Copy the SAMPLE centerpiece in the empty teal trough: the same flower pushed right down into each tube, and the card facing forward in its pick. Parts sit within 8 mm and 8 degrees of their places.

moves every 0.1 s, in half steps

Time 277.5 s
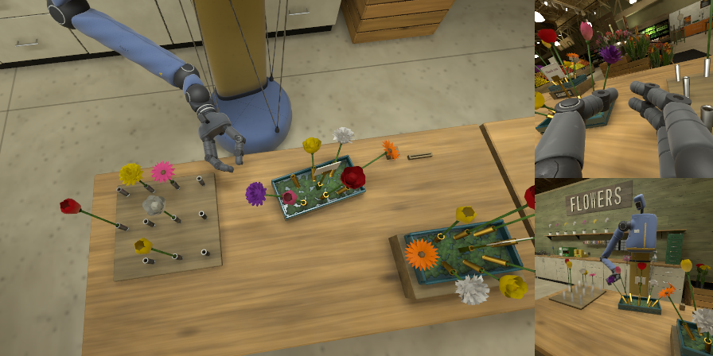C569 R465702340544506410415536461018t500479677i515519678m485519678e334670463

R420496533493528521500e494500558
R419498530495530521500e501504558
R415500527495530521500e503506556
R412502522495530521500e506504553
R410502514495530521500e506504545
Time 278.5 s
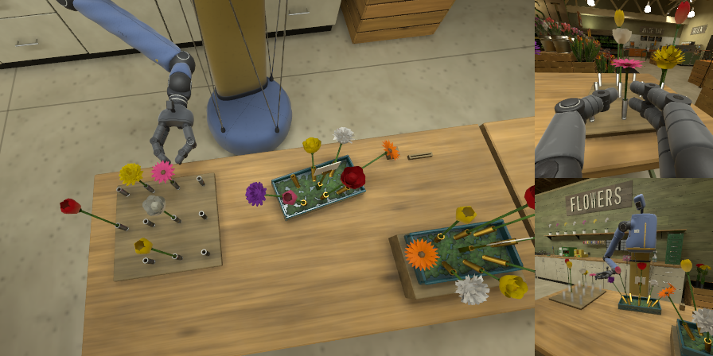C569 R421703343499506400400501501018t500479677i515519678m485519678e333669482

R499496496
hold
hold
R499496485500502502500
R500496467
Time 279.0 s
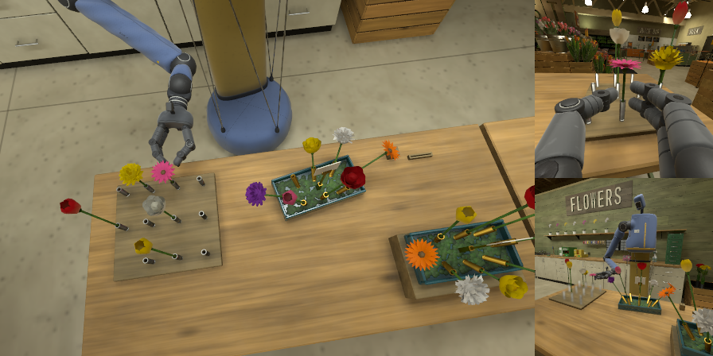C569 R420703340498506400400501502018t500479677i515519678m485519678e334671481

R501498461
R501498461
R500496463500502500500e503502470
R499496469
R502496484
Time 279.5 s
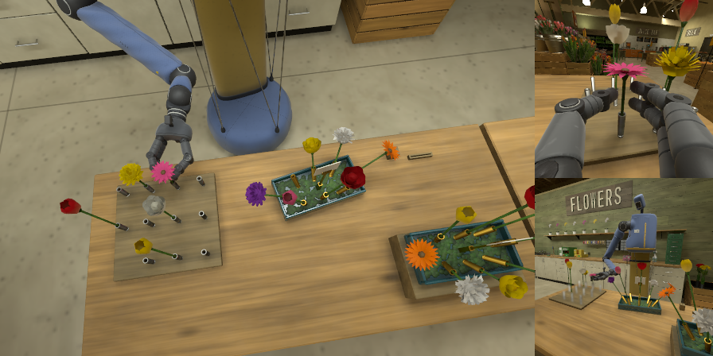C569 R420703329496505400400500504018t500479677i515519678m485519678e337672474

hold
hold
R500496502500500502500t500505500i500496500m500496500
Ri500495500
R501498502t500506500i500495500m500496500
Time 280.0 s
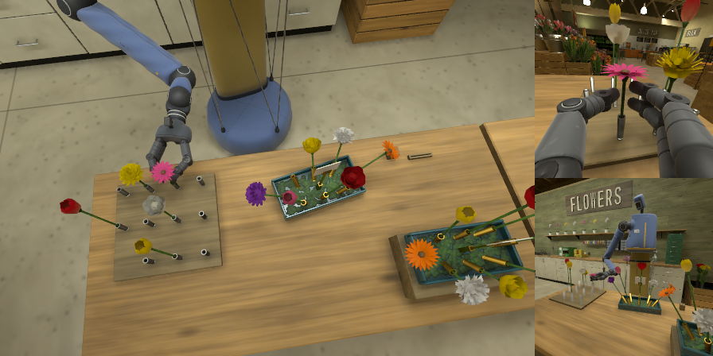C569 R420703329496505400400500504011t500483677i515516678m485516678e337672473

Rt500505500i500495500m500496500
Rt500505500i500495500m500496500
Rt500505500i500495500m500496500
Rt500501500i500499500m500495500
Rt500503499i500497499m500499500
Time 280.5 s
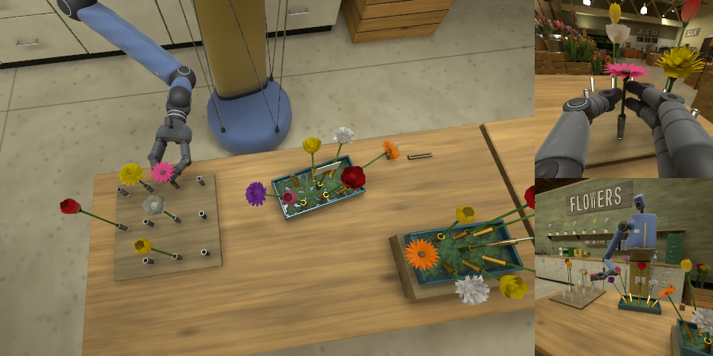C569 R420703329496506400400500504002t500487678i515512679m485512678e337672473

Rt500508496i500493497m500495498
Rt500514494i500490496m500492496
R501492502t500515493i500489495m500490495
R501474502
R501452502i500489495
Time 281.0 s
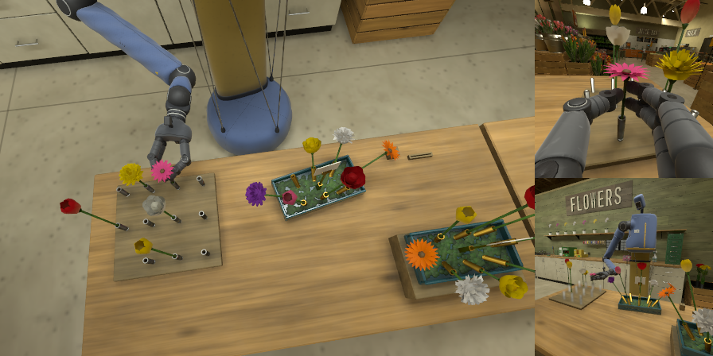C569 R420701329496506400400500504000t500489676i515511678m485511678e336672473

R500438502
R500434502i500489496e478486491
R501440502500500500500e478486487
R501450502
R501470502
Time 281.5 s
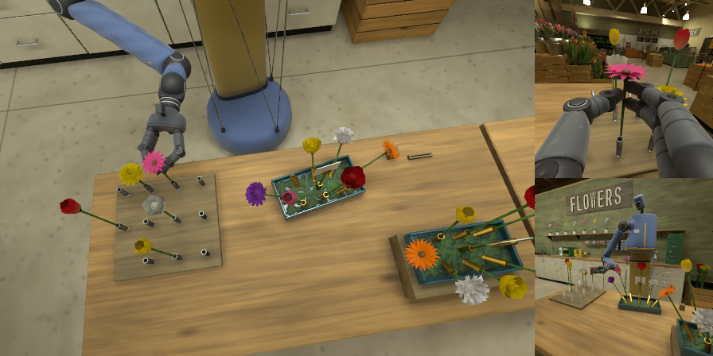C569 R420685329496506400400500504000t500489676i515511678m485511677e332669472

hold
hold
hold
R529496517494494499500
R561494531491486496500
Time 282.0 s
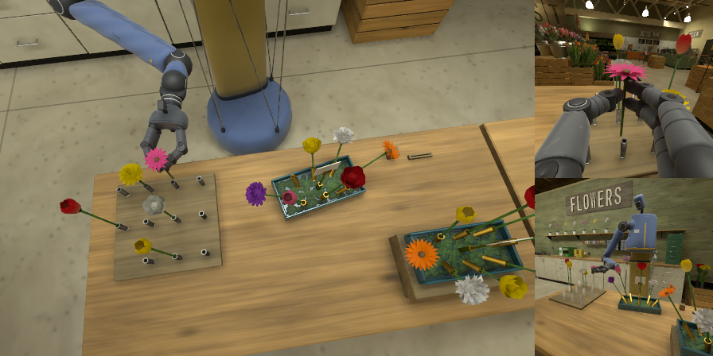C569 R422684330498505400400500502000t500489676i515511678m485511677e333670472

R579494539487480493500e501502502
R587496539485476492500e499500496
R592502538483474492500e500500492
R593506534481470492500
R594508530481470492500
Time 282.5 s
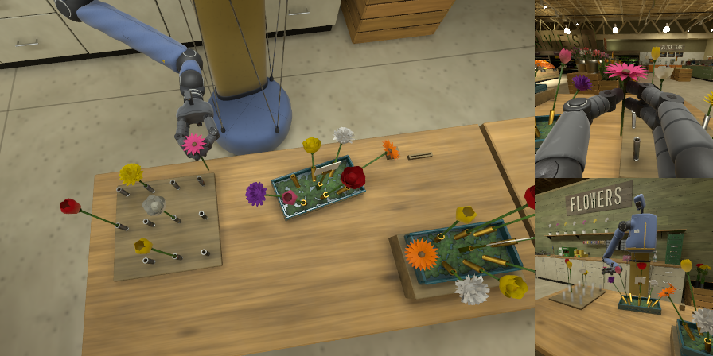C569 R449684341522488403403507477000t500489676i515510678m485511677e336672472

R591510525481470492500
R591512524481468492500e512504466
R593514522481468492500e516506459
R593516516482468490500e528512459
R596518512482468490500e537518457
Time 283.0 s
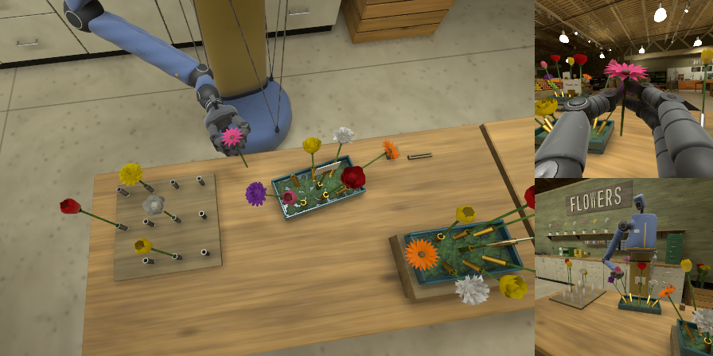C569 R475688346546469416414509450000t500489676i515510678m485511677e343676464

R599520509481470492500e546520453
R596522504483472494500e553520451
R590524494485476494500e557520452
R577524489489480495500e556518456
R547516491494486499500
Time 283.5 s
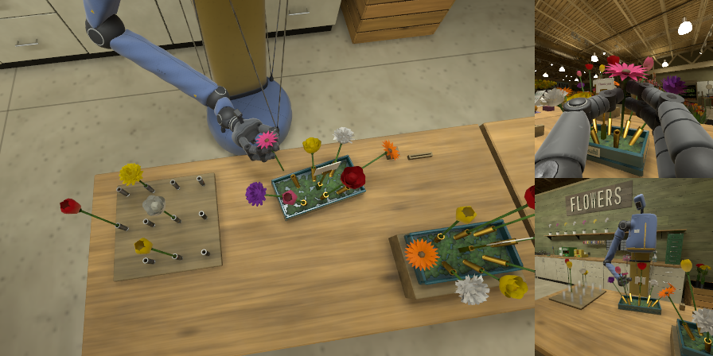C569 R499694346559455433427507432000t500489676i515510678m485511677e359682453

R522506495498494500500
hold
R502498500500498502500
hold
hold
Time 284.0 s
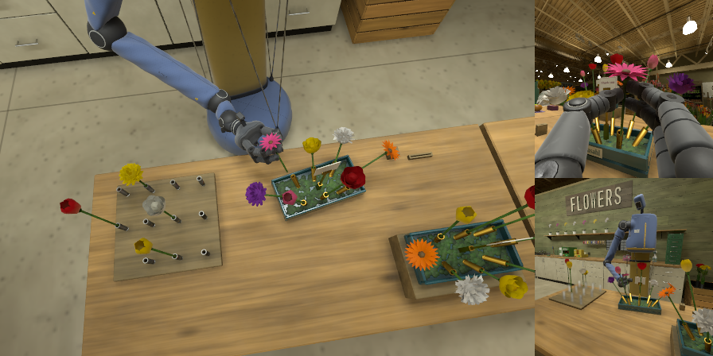C569 R500695345561455434429506430000t500489676i515510678m485511677e361682450

R501498502
hold
R501496502
R507496496
R515496489
R517496488
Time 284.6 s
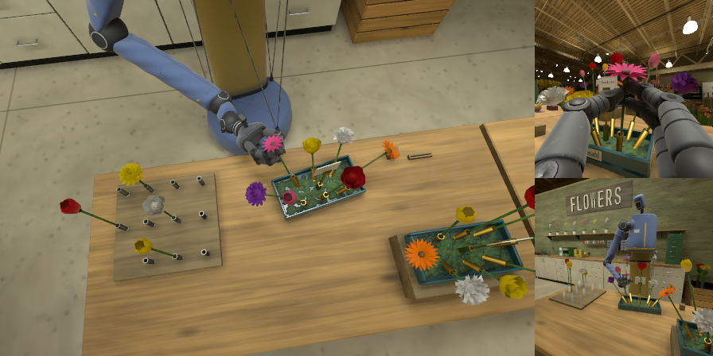C569 R502695343561455434429506430000t500489676i515510678m485511677e363683449

R514494491502500499500
R512496495
R507498497
R504500499
R506504499
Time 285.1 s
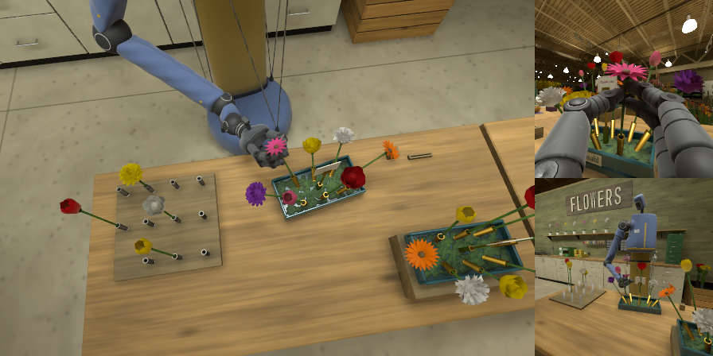C569 R505695342560455434429507430000t500489676i515510678m485511677e365684449

R506508499
R506510499
R504504499
hold
hold
hold
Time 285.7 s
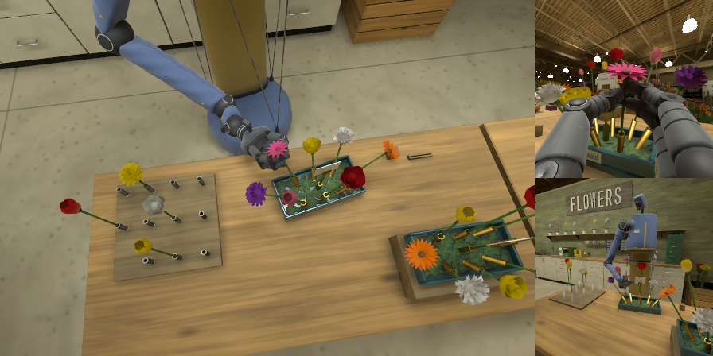C569 R505697341560456434429507430000t500489676i515510678m485511677e367684449

R506510499
R512524495
R514528491
R514526491e527506492
R514528493e527506492
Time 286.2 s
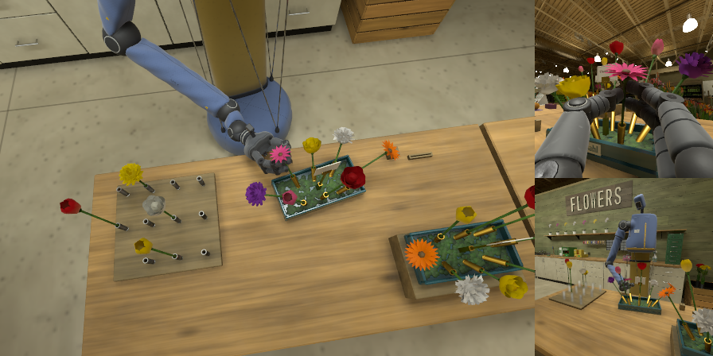C569 R508703339560455434429507430000t500489676i515510678m485511677e373686448

R512526495
R507516496
R504506499t500510496i500492497m500492497
Rt500503499i500497499m500497499
Rt500499500i500501500m500501500
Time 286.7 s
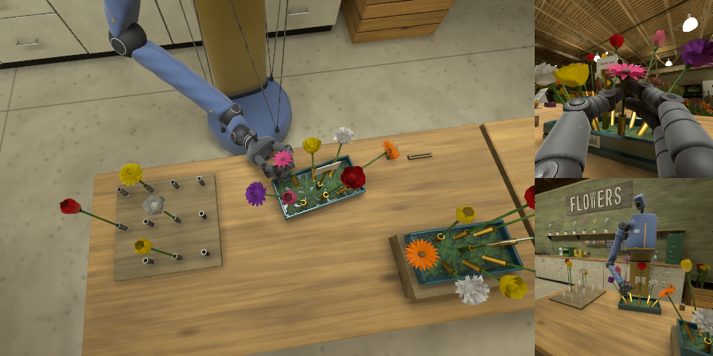C569 R510707337560455434429507430001t500488677i515511678m485512678e377687447

Rt500498500i500502500m500502500
Rt500497500i500503500m500503500
Rt500496500i500504500m500504500
Rt500493499i500506499m500507500
Rm500504500
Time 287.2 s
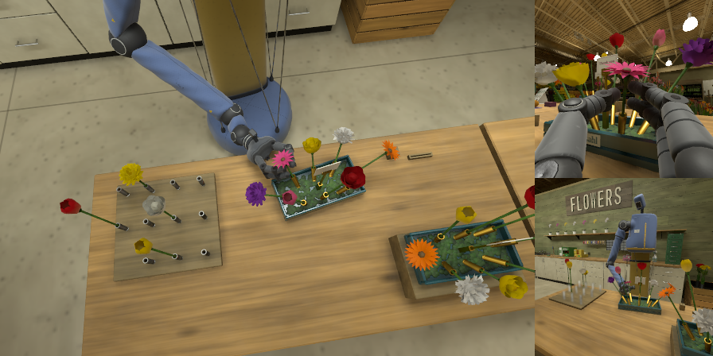C569 R510708337560456434429507430011t500483677i515516678m485517678e377687448

Rt500496500i500503500
hold
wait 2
R487508522501500504500
R470520538504500507500
R462518540507498506500
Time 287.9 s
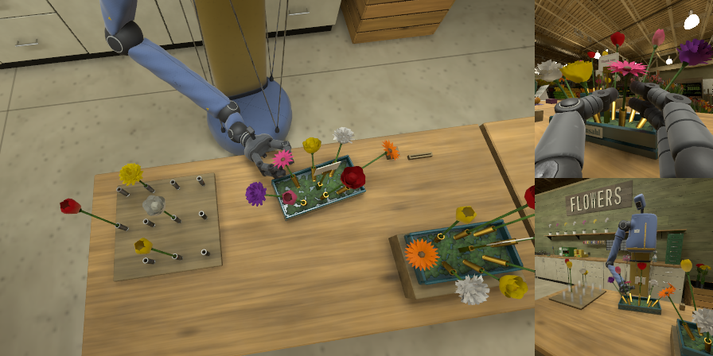C569 R506710341562459433428506430017t500479677i515519678m485519678e372686450

R459506534505496505500
R447486524503492507500e417468495
R431462514502490509500e392450479
R421442502502486509500e378432467
R422430492502482511500e376418458
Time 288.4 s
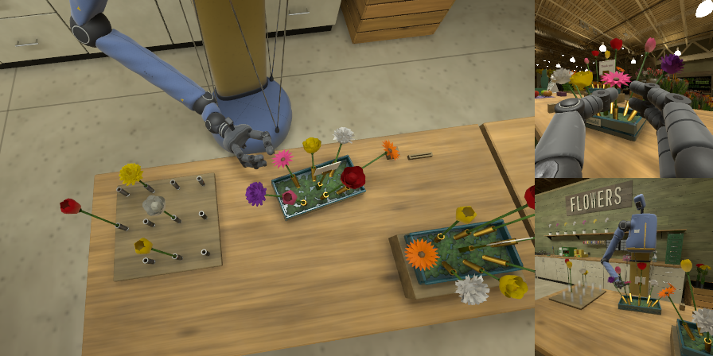C569 R492706347568465435433505426017t500479677i515519678m485519678e347675449

R428424481502482511500e384410450
R430418473502480511500
R436420468501480513500
R437418461501480513500
R438418457501478513500
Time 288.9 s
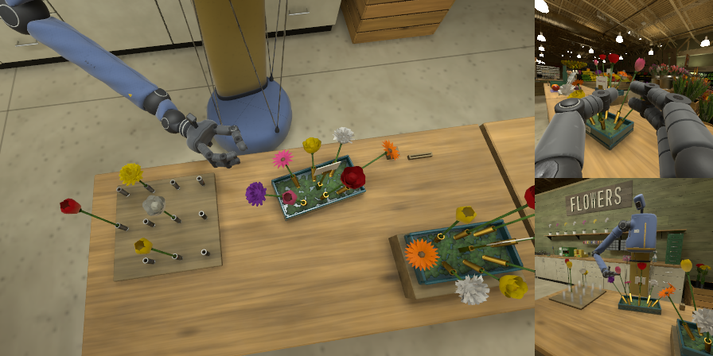C569 R471684339583476449447500415017t500479677i515519678m485519678e318648435

R439420453501478513500e427384442
R442422449503478513500
R445422448503476513500
R443424445503476513500
R444426442503478513500
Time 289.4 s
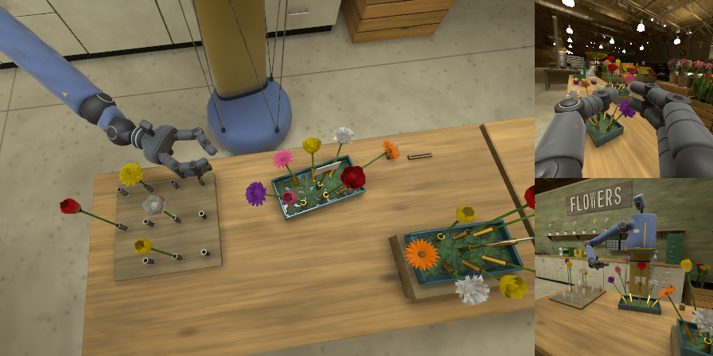C569 R455663325594488467467498406017t500479677i515519678m485519678e302618421

R445430438503478515500
R445432436501478515500
R442434433501480513500
R442440433503480513500
R445450436503482513500
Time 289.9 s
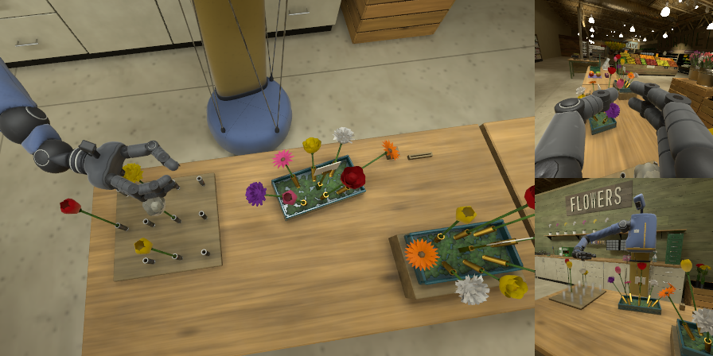C569 R438646306599501486486497401017t500479677i515519678m485519678e298600411

R449460439502484511500
R449472437502484511500
R446480434502486511500e533500448
R447490438502488511500e538504445
R455506448502490509500e542506442
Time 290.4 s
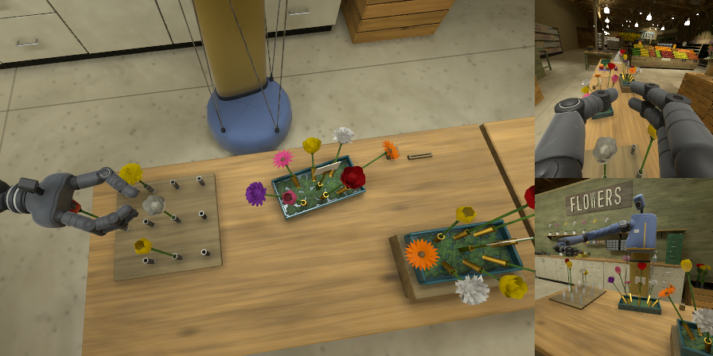C569 R422641288599510500500499400017t500479677i515519678m485519678e304596400

R461516456501490506500e550504438
R465522457501492506500e555498433
R464542454
R464566452
R475584459500498502500
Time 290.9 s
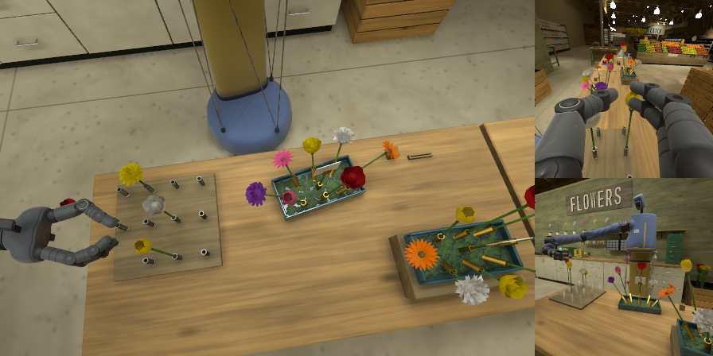C569 R412649276599513505505500400017t500479677i515519678m485519678e317596384

R490594471
R510594486
R521584497
R519556505
R513524507
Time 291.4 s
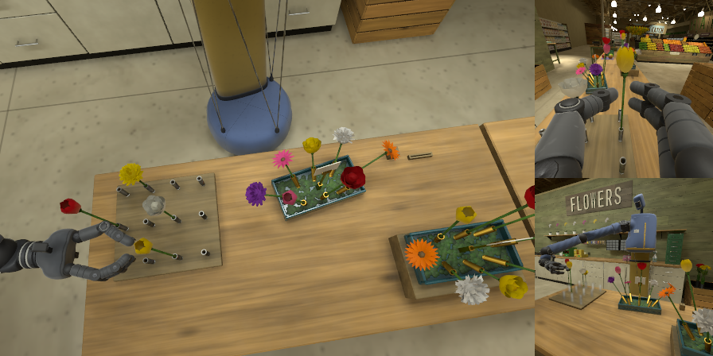C569 R411674270599513506506500400017t500479677i515519678m485519678e332602373

R505508505
R505502505
hold
hold
hold
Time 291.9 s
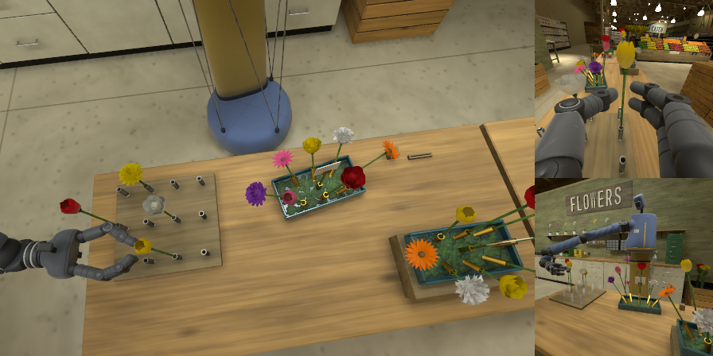C569 R412675270599514506506500400017t500479677i515519678m485519678e332602373

hold
hold
hold
R503496507
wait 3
R519496507
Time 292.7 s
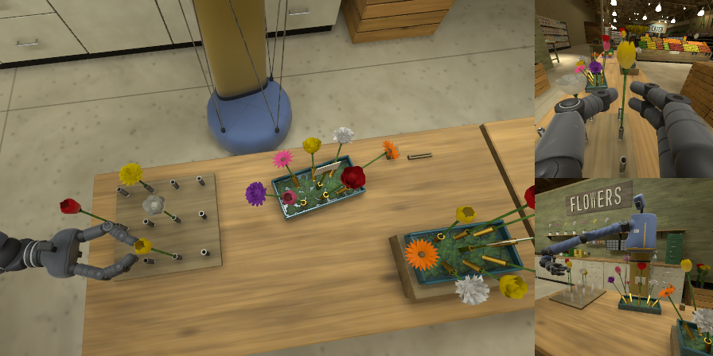C569 R412675270599514506506500400017t500479677i515519678m485519678e332602374

R535496506
R543496508500500502500
R544494506
R539494507
R533496508
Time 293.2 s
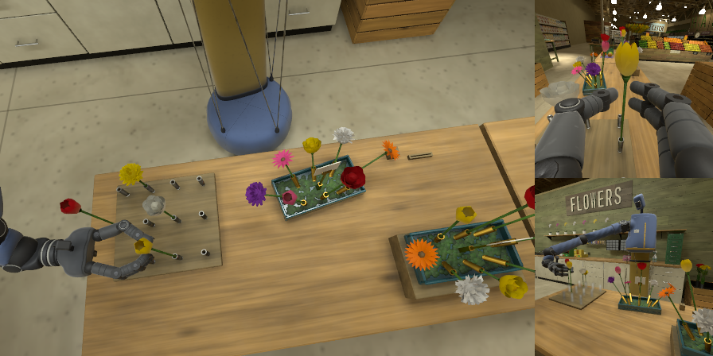C569 R422675271599515506506500400017t500479677i515519678m485519678e333606374

R519496505
hold
hold
Rt500504500i500495500m500496500
Rt500505500
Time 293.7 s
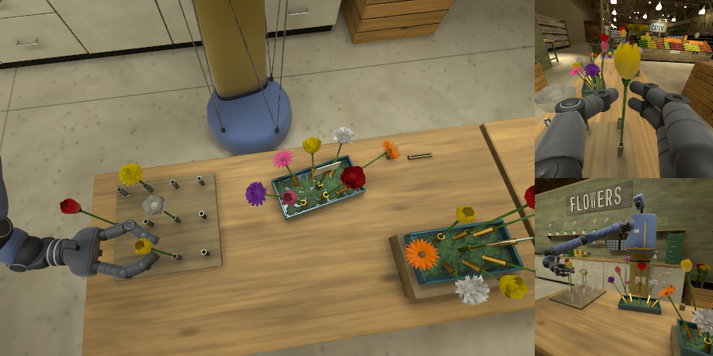C569 R425675271599515506506500400014t500481677i515517678m485517678e333607375

Rt500505500i500494500m500496500
Rt500505500i500494500m500496500
Rt500505500i500494500m500496500
Rt500505500i500494500m500496500
Rt500500499i500499499m500495500
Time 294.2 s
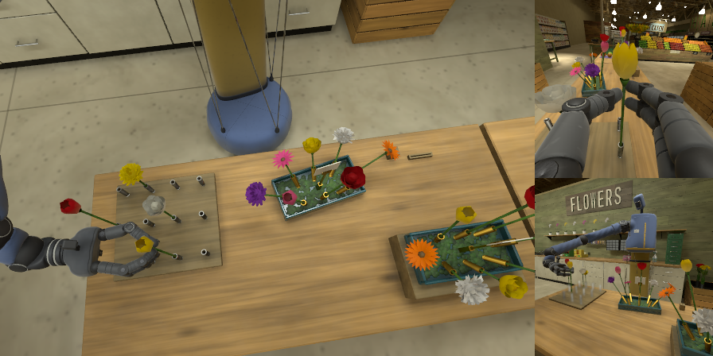C569 R425675271599515506506500400002t500487677i515511679m485512678e333607375

Rt500500499m500495500
Rt500507498i500494498m500497499
Rt500512496i500490497m500495497
R503490505t500516493i500487495m500491495
R503468505
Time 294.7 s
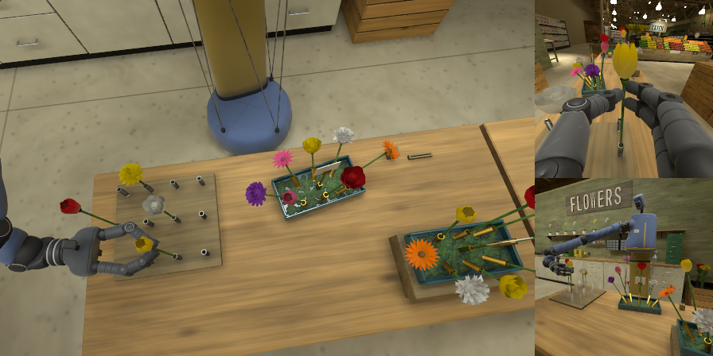C569 R425674271599515506506500400000t500488677i515510679m485510678e333607375

R501446504t500514494
R501432506i500487495
R503424505m500491496e480474506
R501430504498500500500
R501442504
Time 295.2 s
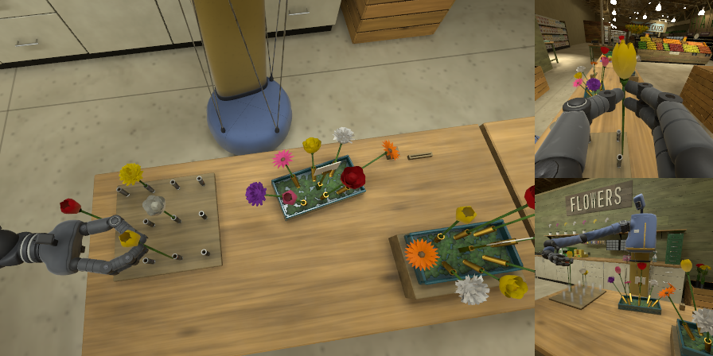C569 R425656271599515506506500400000t500489676i515510679m485511678e325601378

R501468502
R503488503
hold
hold
R527480525
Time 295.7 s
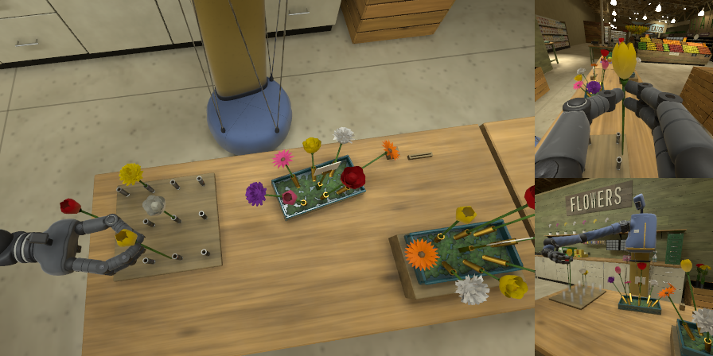C569 R425654271599515505506499400000t500489676i515510679m485511678e324600379

R551462547
R564452560500504500500e464514541
R570444562500508502500
R574440563498512501500
R576440561498514501500
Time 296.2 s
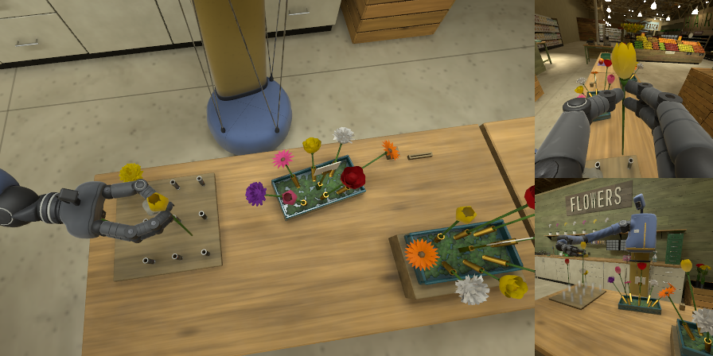C569 R444640287599517499499499400000t500489676i515510679m485511678e314605391

R576440559500516502500
R578440560500518502500e476504533
R576446561497518503500
R580448562497518503500
R586454563497520503500
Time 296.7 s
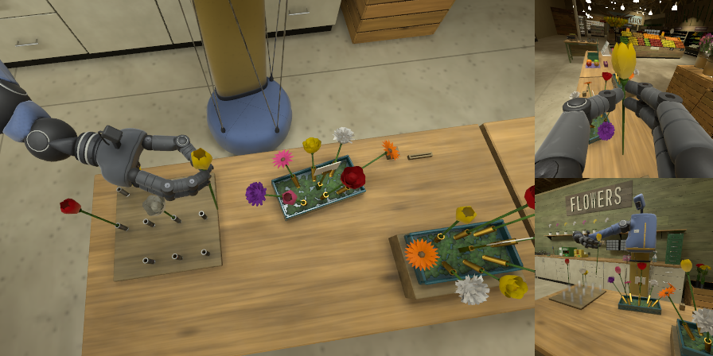C569 R466626302596521482483497402000t500489676i515509679m485511678e309606399

R588460564497520503500
R590468564497520503500e513524497
R590474564497520503500
R591480567499522504500
R591488567499522504500
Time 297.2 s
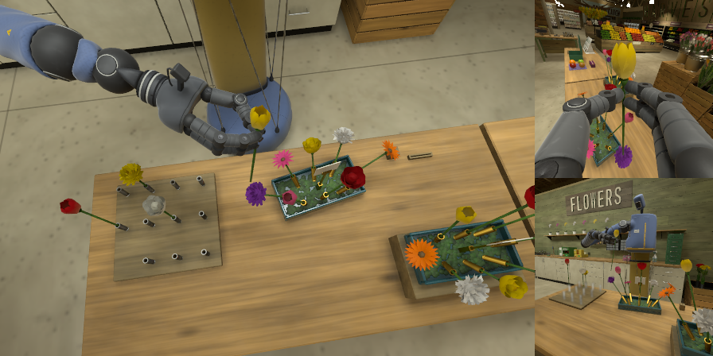C569 R488620317591524465465495406000t500489676i515509679m485511678e315615397

R594494565497520505500
R596498564497520505500e577566471
R596506562499522506500
R595510557499522506500
R592518553497520505500
